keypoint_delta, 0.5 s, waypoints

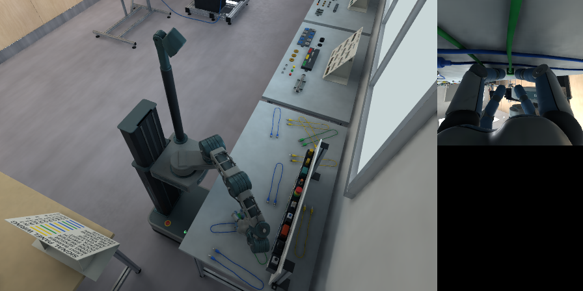R 101 1352 528, -27 59 76, -81 -57 16, 32, tips 0 -26 157, 26 0 157, 0 25 157, -26 0 157. Base. Camera 1385, -1 81 59, 100 1 0

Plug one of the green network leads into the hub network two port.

R499506500504503500497497501t500500500i500500500m500500500r500500500 B500500500
